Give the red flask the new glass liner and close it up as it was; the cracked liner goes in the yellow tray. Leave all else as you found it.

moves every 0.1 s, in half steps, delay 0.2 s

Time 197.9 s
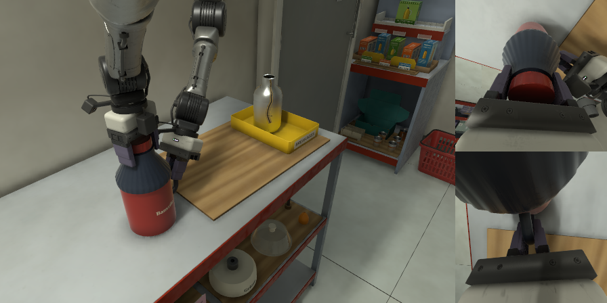C533 R462623408470583453416500554014e486544500 L451593390501600500558500581065e481489341

L500504502500530500500
L500504502500520500500
hold
hold
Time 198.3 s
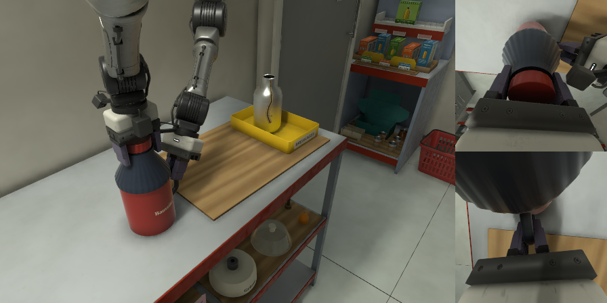C533 R462623407470583453416500554014e486544500 L451593390500600500573500568066e480487342

R500500500500500500500 L500500500500500500500
hold
hold
hold
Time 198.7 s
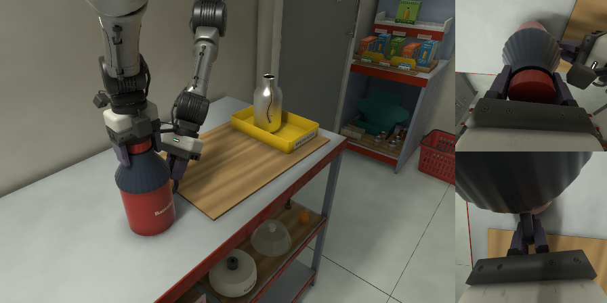C533 R462623407470583453416500554014e486544500 L451593389500600500573500568066e480487342

R500500500 L500500500
hold
hold
hold
R500500500500500500536 L500500500500500500523
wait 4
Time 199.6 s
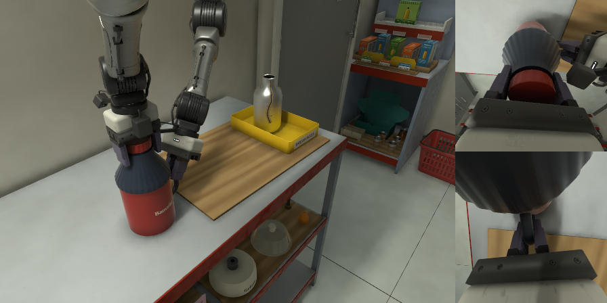C533 R462623407469583453416500554014e486544500 L451593389500600500573500568070e480487341

hold
hold
hold
hold
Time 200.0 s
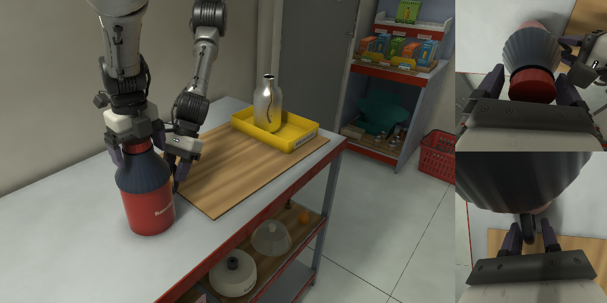C533 R462623408470583453416500554045e486544500 L451593389500600500573500568089e480487341

R502492504 L500492502500502500500
R504482514500498500500 L500478504500504500500
R508464524 L502452504500504506500
R514444530500500500540 L504426502498502514506
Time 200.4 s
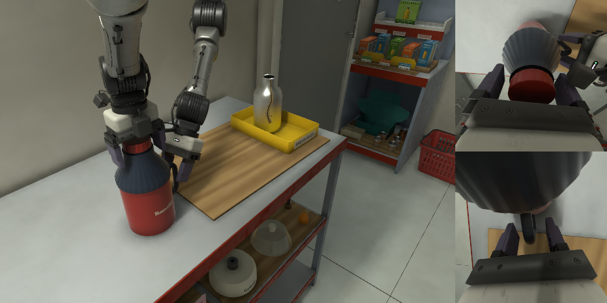C533 R462621409470583453416500554050e486544502 L451591390500600500574500567089e480486341

R522428530500500500540 L512410500496500522500
R522420530500500502540 L516408502496500532500
R518418526500500500540e505496552 L516422502497500534500
R514418522500500500540e499496542 L514444502498498526500
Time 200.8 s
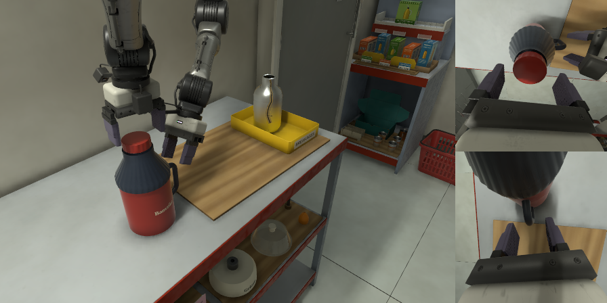C533 R466606415470583453416500554051e488544515 L453573390484599498574513566094e485477332

R506432516500500500534 L506470502498498516500
R506454510 L502490500
R504474504
hold
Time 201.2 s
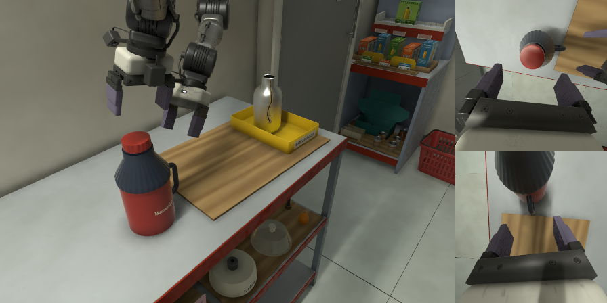C533 R468593419470583453416500554083e488544522 L455565391471596497571524566094e490475328

R498498500
hold
hold
hold
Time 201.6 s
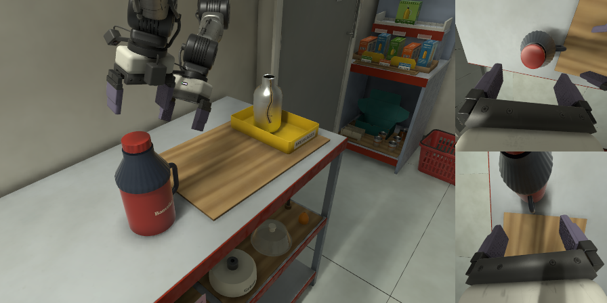C533 R469590419470583453416500554094e489543522 L455565390471596496571524566094e490475328

hold
hold
hold
hold
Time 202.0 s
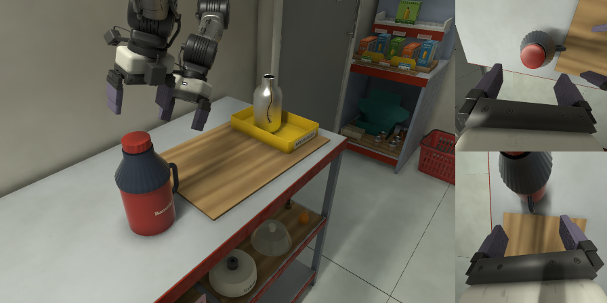C533 R468590419470583453416500554094e489543522 L455565391471596496571524566094e490475328

hold
hold
hold
hold
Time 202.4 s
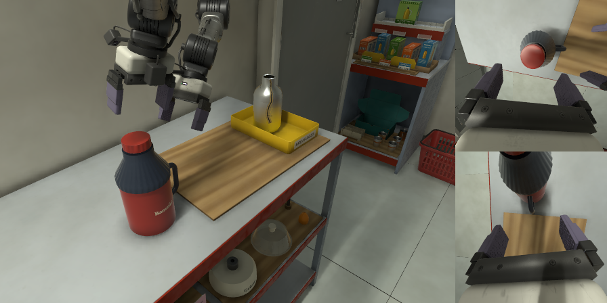C533 R468590419470583453416500554094e489543522 L455565391471596496571524566094e490475328

done
